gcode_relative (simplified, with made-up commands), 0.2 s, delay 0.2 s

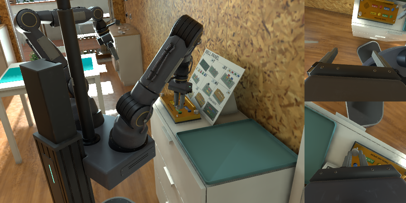R 390 -162 908, -14 0 -99, 5 100 -1, 21. L 336 212 1123, 27 -15 -95, -50 -86 0, 110. Base. Camera -556 -875 1493, 66 62 -43, 66 -75 -7

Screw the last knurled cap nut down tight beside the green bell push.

T1 G91 G1 X-0.2 Y0.5 Z0.0 A0.0 B0.0 C0.1 S0.0
